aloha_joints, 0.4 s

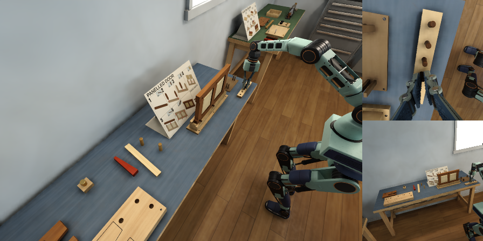R joints 12 59 -19 57 24 74 -146, 623 -191 51, -7 16 -99, -91 -41 0, 9. Torso joints 308. Base. Camera 426 953 835, 37 -56 -74, -83 -56 1
[0.215, 1.038, -0.326, 0.989, 0.412, 1.298, -2.546, 0.07, 0.308, 0.000, 0.000, 0.000]

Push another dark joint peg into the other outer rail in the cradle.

[0.216, 1.033, -0.328, 0.981, 0.405, 1.316, -2.540, 0.05, 0.308, 0.000, 0.000, 0.000]
